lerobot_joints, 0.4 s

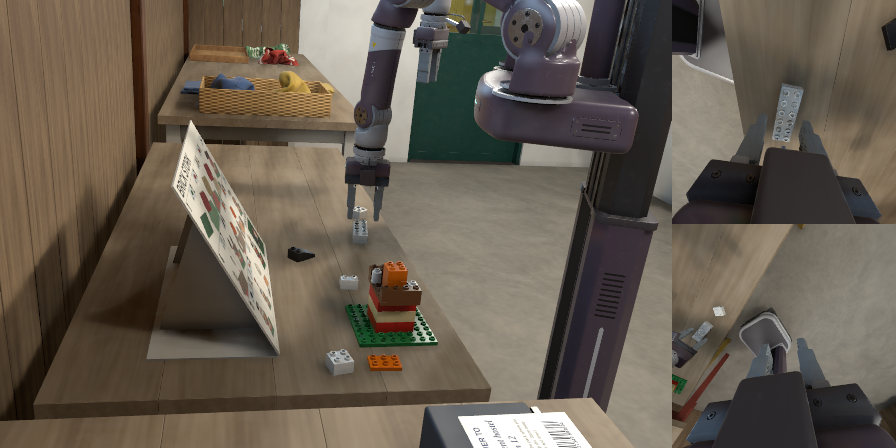R joints 38 -1 33 116 0 31 -18, 285 -363 323, 1 0 -100, -33 -94 0, 37. L joints -35 57 31 85 -1 7 138, 361 -18 54, 0 0 -100, 98 22 0, 47. Torso joints 801. Base. Camera 142 1306 525, 19 -92 -35, -97 -23 7
{"right_j1.pos": 37.7, "right_j2.pos": -1.3, "right_j3.pos": 33.2, "right_j4.pos": 116.5, "right_j5.pos": 0.1, "right_j6.pos": 31.2, "right_j7.pos": -18.3, "right_grip.pos": 40, "left_j1.pos": -34.5, "left_j2.pos": 57.1, "left_j3.pos": 30.8, "left_j4.pos": 84.6, "left_j5.pos": -1.1, "left_j6.pos": 7.2, "left_j7.pos": 138.1, "left_grip.pos": 50, "t1.pos": 800.6, "forward.pos": 0.0, "left.pos": 0.0, "turn_left.pos": 0.0}

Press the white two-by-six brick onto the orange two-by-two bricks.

{"right_j1.pos": 37.7, "right_j2.pos": -1.2, "right_j3.pos": 33.2, "right_j4.pos": 116.4, "right_j5.pos": 0.1, "right_j6.pos": 31.3, "right_j7.pos": -18.3, "right_grip.pos": 40, "left_j1.pos": -34.2, "left_j2.pos": 58.3, "left_j3.pos": 30.6, "left_j4.pos": 83.5, "left_j5.pos": -1.1, "left_j6.pos": 7.3, "left_j7.pos": 137.8, "left_grip.pos": 50, "t1.pos": 800.6, "forward.pos": -0.1, "left.pos": -0.2, "turn_left.pos": 0.0}
